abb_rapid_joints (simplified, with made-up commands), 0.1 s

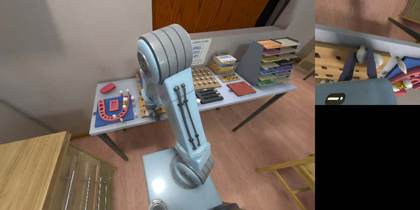R joints -33 24 -19 133 10 29 -32, 402 105 951, 0 0 -100, -40 91 0, 28. Torso joints 552. Base. Head -14 51. Camera 14 166 1534, 61 -16 -78, -25 -97 0
MoveAbsJ [-32.8,23.6,-19.0,133.5,10.5,29.4,-32.4], v10, fine, tool0;
g_MoveTo 27.6;
Set_torso [551.7];
Set_base [0.0,0.0,0.0];
Set_head [-14.4,51.0];

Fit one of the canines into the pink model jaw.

MoveAbsJ [-32.8,23.5,-19.0,133.4,10.3,29.6,-32.4], v10, fine, tool0;
g_MoveTo 15.6;
